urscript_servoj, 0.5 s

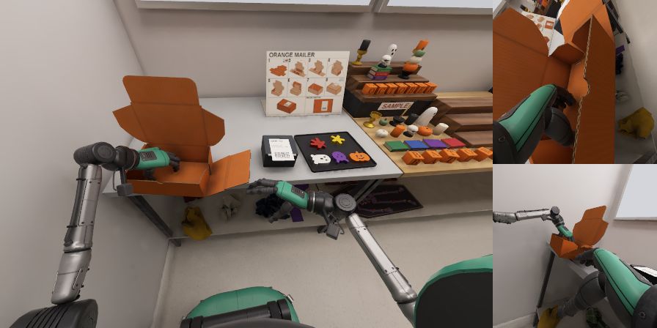R joints -13 24 2 116 98 -57 -55, 378 -106 819, 10 71 -70, 60 52 61, 96, tips 15 -12 123, 21 106 124, 4 106 125, -12 107 121, -28 103 103. L joints 24 15 -1 101 40 -83 -60, 549 207 817, 26 12 -96, -47 88 -1, 62, tips 12 -8 124, 18 -85 124, 4 -86 126, -12 -88 122, -27 -90 109. Torso joints 230. Base. Head -9 40. Camera 142 -14 1279, 66 -12 -74, -15 -99 2
servoj([-0.2245, 0.4257, 0.0434, 2.0305, 1.7091, -0.9944, -0.9644]) # right
rq_move(0) # right
set_thumb([0.015, -0.012, 0.123]) # right
set_index([0.021, 0.106, 0.124]) # right
set_middle([0.004, 0.106, 0.125]) # right
set_ring([-0.012, 0.107, 0.121]) # right
set_little([-0.028, 0.103, 0.103]) # right
servoj([0.4254, 0.2568, -0.0126, 1.7630, 0.6962, -1.4497, -1.0393]) # left
rq_move(90) # left
set_thumb([0.012, -0.008, 0.124]) # left
set_index([0.018, -0.085, 0.124]) # left
set_middle([0.004, -0.086, 0.126]) # left
set_ring([-0.012, -0.088, 0.122]) # left
set_little([-0.027, -0.090, 0.109]) # left
set_torso([0.230])
set_base([0.000, 0.000, 0.0000])
set_head([-0.1568, 0.6943])

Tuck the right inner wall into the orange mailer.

servoj([-0.2234, 0.2256, 0.0334, 1.8690, 1.9056, -0.9901, -1.0472]) # right
set_middle([0.004, 0.106, 0.126]) # right
set_little([-0.028, 0.105, 0.102]) # right
servoj([0.4250, 0.2563, -0.0235, 1.7392, 0.6864, -1.4478, -1.0439]) # left
rq_move(86) # left
set_thumb([0.015, -0.007, 0.124]) # left
set_index([0.021, -0.086, 0.126]) # left
set_little([-0.028, -0.089, 0.109]) # left
set_base([0.000, 0.000, 0.0004])
